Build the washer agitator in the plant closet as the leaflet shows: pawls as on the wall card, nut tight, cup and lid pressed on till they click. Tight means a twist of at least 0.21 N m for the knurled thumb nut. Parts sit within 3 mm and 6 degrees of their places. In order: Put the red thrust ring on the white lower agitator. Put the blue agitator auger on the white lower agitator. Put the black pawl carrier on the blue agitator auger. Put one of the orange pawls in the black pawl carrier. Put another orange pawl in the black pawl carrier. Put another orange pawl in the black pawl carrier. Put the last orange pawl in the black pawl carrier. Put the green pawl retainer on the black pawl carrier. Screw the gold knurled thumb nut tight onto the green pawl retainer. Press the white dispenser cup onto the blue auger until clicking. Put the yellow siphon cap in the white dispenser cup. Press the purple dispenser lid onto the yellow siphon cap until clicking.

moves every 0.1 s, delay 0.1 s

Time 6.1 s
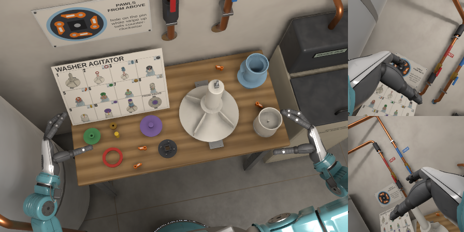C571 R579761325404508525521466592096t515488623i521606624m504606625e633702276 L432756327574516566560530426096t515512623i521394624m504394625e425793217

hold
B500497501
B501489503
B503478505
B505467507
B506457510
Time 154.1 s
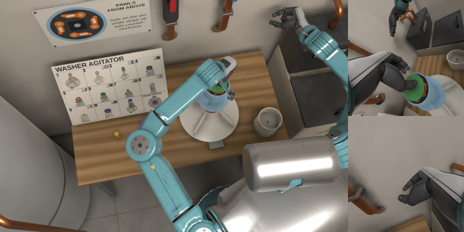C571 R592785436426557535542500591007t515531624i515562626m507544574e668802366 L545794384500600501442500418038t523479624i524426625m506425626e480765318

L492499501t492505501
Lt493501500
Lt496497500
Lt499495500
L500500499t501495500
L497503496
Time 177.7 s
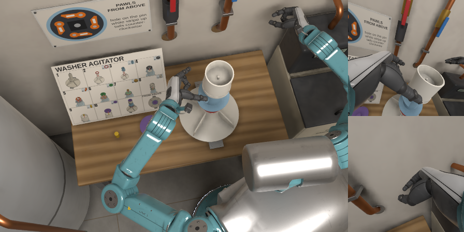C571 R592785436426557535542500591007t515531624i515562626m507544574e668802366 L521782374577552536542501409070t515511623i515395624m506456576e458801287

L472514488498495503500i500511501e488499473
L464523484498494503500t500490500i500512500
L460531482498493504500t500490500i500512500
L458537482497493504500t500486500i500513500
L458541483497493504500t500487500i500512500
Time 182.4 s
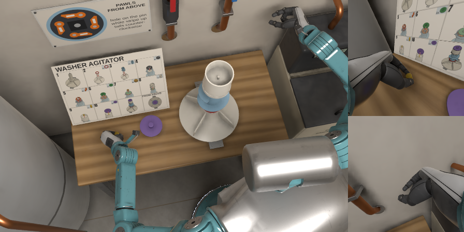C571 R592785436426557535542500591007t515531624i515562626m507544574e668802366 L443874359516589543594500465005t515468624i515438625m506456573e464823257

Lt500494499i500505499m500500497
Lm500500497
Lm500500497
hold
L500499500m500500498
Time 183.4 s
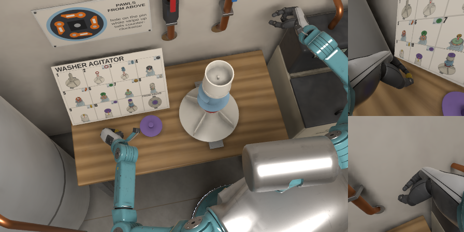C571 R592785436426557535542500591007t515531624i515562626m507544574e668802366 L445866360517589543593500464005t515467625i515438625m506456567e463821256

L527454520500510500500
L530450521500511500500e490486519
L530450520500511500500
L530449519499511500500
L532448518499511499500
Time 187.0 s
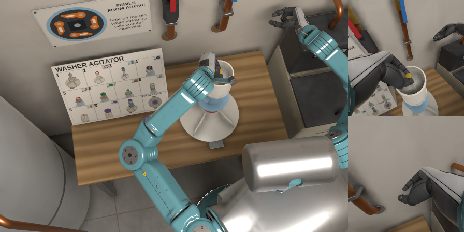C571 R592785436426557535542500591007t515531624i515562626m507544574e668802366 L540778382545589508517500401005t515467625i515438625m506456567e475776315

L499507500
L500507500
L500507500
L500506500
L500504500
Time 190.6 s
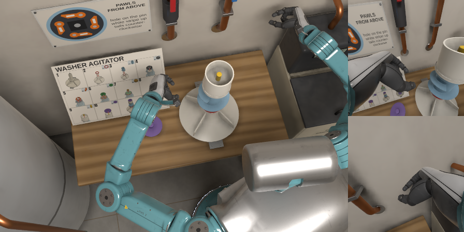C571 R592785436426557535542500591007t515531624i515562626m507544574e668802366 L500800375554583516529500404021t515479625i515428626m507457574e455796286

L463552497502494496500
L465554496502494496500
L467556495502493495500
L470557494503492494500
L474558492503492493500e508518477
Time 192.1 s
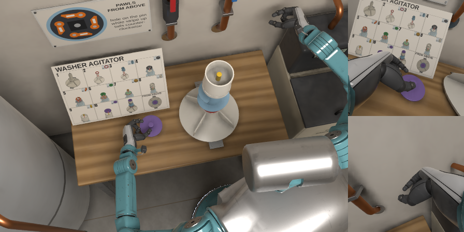C571 R592785436426557535542500591007t515531624i515562626m507544574e668802366 L472868365563558552564501423021t515479625i515428626m507457574e466824251

L504504504
L509508507
L511511508
L510513507
L508514506
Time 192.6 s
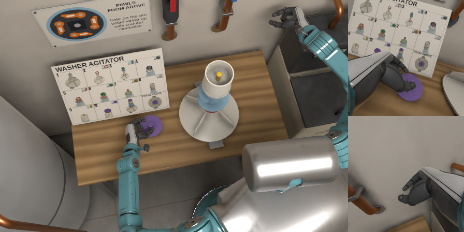C571 R592785436426557535542500591007t515531624i515562626m507544574e668802366 L475871367563558552564500423021t515479625i515428626m507457574e468826254

L503514503
L501512501
L500509500
hold
L500501500
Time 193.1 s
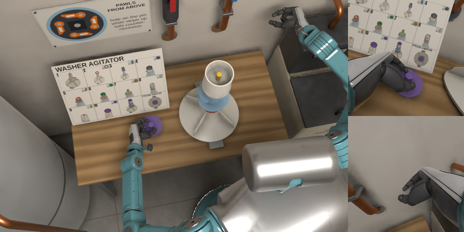C571 R592785436426557535542500591007t515531624i515562626m507544574e668802366 L478877369563558552563501423021t515479625i515428626m507457574e471829256

hold
Lt500493500i500506500
hold
Lt500493500i500506500
Lt500494500i500506500
Lt500495500i500506500
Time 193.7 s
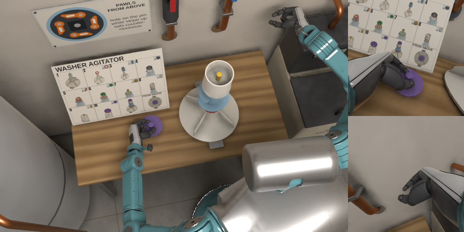C571 R592785436426557535542500591007t515531624i515562626m507544574e668802366 L478877369563558552564501423012t515473625i516434626m507457574e471829257

Lt500500499i500504500
Lt500496498i500505498
Lt500492497i501508497m500500498
Lt501488497i502510497m500500497
hold
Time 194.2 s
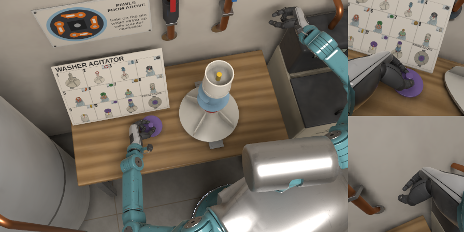C571 R592785436426557535542500591007t515531624i515562626m507544574e668802366 L477877369563558552564501423010t515472624i515437626m507457574e471829257

Lm500500497
Li501510497m500500497
Lm500500497
hold
Lm500500497
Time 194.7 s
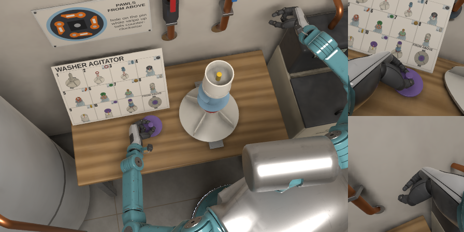C571 R592785436426557535542500591007t515531624i515562626m507544574e668802366 L478877369563558552564501423008t515470624i516437626m507456569e471829257

L500499500
L500492500
L501483500m500500497
L505473502
L509465503
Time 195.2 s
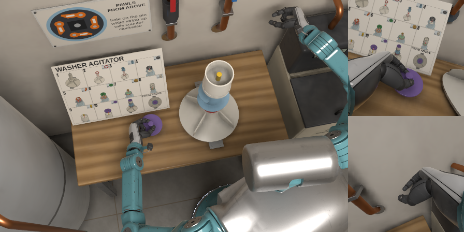C571 R592785436426557535542500591007t515531624i515562626m507544574e668802366 L478873369563558552564501423008t515470624i516437625m507456565e470828256

L514454505500501500500m500499499
L518445507
L519441507500501499500
L519441507500501499500
L519441508500502500500
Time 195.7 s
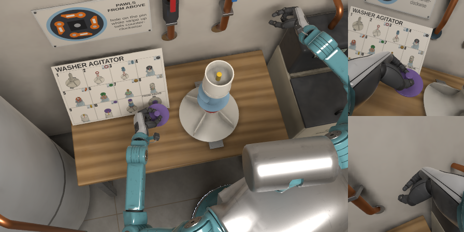C571 R592785436426557535542500591007t515531624i515562626m507544574e668802366 L486846371563558551563500422009t515470624i516437625m507455563e470828255

L519441508500502500500e490490522
L518441507500502500500
L518441507500502500500
L518440508500503500500
L518439508500503500500
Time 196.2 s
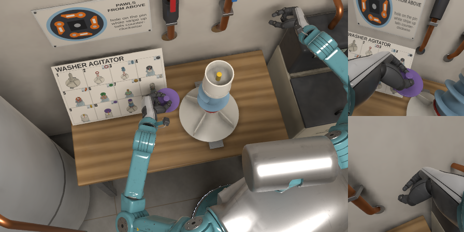C571 R592785436426557535542500591007t515531624i515562626m507544574e668802366 L496815375565558549560500420009t515470624i516437625m507455563e467824267

L518439507500503500500
L517439507500503500500
L519440508500504500500
L521442508500504499500
L527446508500506500500
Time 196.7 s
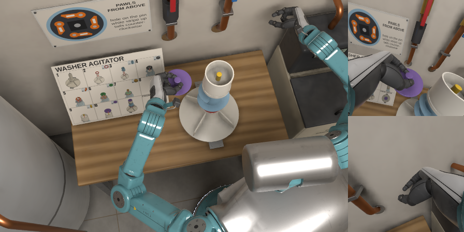C571 R592785436426557535542500591007t515531624i515562626m507544574e668802366 L506783379567559545556500417009t515470624i516437625m507455563e464810288

L535453507500507500500
L545471506501507500500
L551490505501507500500
L548501503500506500500
L540505501500504500500e510495511
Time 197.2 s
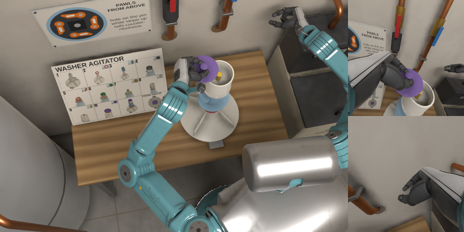C571 R592785436426557535542500591007t515531624i515562626m507544574e668802366 L528767381572558537545500411009t515470624i516437625m507455563e471796306

L529505501500503500500e501492504
L518504501e500494503
L509502500500501499500e501499502
hold
L500500500
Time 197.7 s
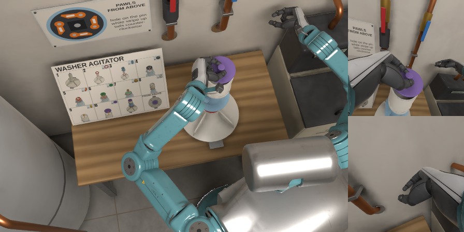C571 R592785436426557535542500591007t515531624i515562626m507544574e668802366 L539769381574558534542500409009t515470624i516437625m507455563e474794310

hold
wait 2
L500506501
L500512502
L499514502
L499512501
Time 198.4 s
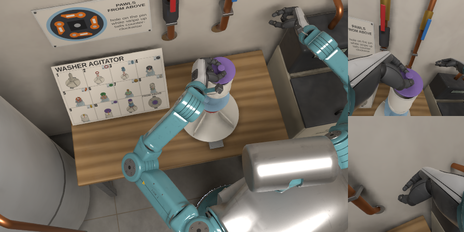C571 R592785436426557535542500591007t515531624i515562626m507544574e668802366 L539771382574558534541500409009t515470624i516437625m507455563e474796309

L500509500
L501507500
L500506500
L500505500
L500504500
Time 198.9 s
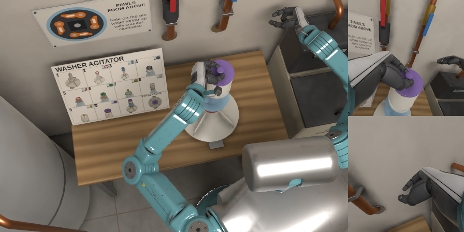C571 R592785436426557535542500591007t515531624i515562626m507544574e668802366 L539776382574558534542500409009t515470624i516437625m507455563e474799308

L500505500
L500507500
L500509500
L500511500
L500512501
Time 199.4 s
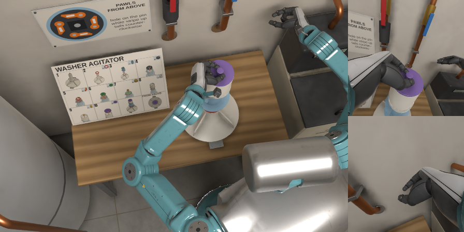C571 R592785436426557535542500591007t515531624i515562626m507544574e668802366 L539777382574557534541501409009t517470624i516437625m507455563e474801307

hold
hold
L501506501
L501502501
L501498501
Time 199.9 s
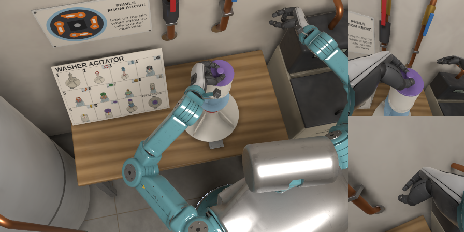C571 R592785436426557535542500591007t515531624i515562626m507544574e668802366 L539777382574557535541501409009t518470624i517437625m507455563e474801306

L500495500
L500495500
hold
hold
hold
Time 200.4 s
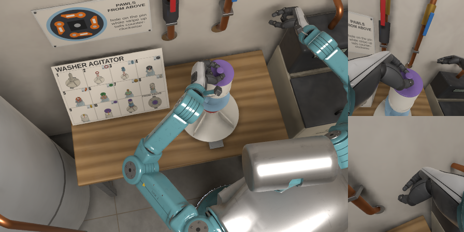C571 R592785436426557535542500591007t515531624i515562626m507544574e668802366 L539776382574558534542500409009t515470624i515437625m507455563e474799308

L500500500500500500500t503490498
hold
hold
hold
L500498499500499500500i501509497
L499497499t501496499i500504499
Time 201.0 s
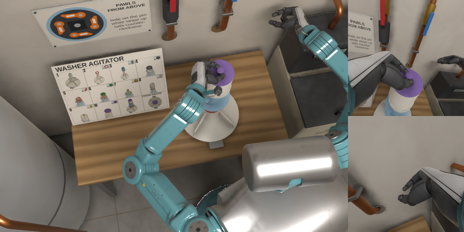C571 R592785436426557535542500591007t515531624i515562626m507544574e668802366 L539776382574558534542500409009t515470624i515437625m507455563e475799308

Lt500501500i500499500
hold
Lt500502500i500498500
L499500500t500502500i500498500
L495494498t500504500i500496500
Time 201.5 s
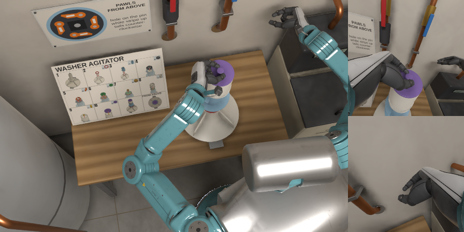C571 R592785436426557535542500591007t515531624i515562626m507544574e668802366 L539775382574558534542500409011t515472625i515435626m507455563e475799308

L490487495500501500500t500505500i500495500m500500502
L483482491m500500506
L478480489m499500507
L474482487m499500506
L472487486m500501505
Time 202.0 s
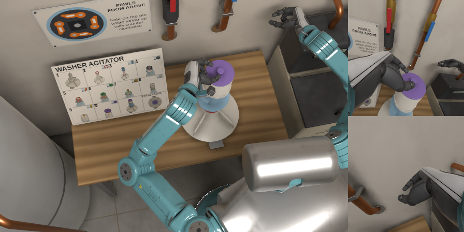C571 R592785436426557535542500591007t515531624i515562626m507544574e668802366 L533768379574558534542500409019t515477625i515430626m507456568e471795306

L472489486m500501504
L474491488
L479492490
L484495493
L491497496
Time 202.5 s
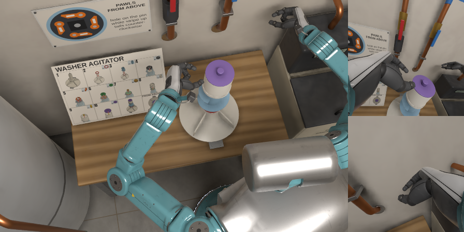C571 R592785436426557535542500591007t515531624i515562626m507544574e668802366 L519763372574558534542500409019t515478625i515429626m506457573e463793300

Lm500500501
hold
hold
hold
hold
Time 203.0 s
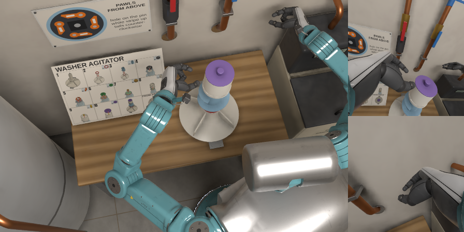C571 R592785436426557535542500591007t515531624i515562626m507544574e668802366 L517762371574558534542500409019t515478625i515429626m506457574e462793299

hold
hold
hold
hold
hold
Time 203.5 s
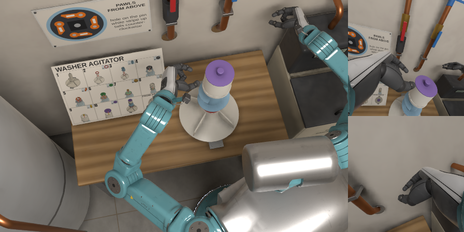C571 R592785436426557535542500591007t515531624i515562626m507544574e668802366 L517762371574558534542500409019t515478625i515429626m506457574e462793299

done
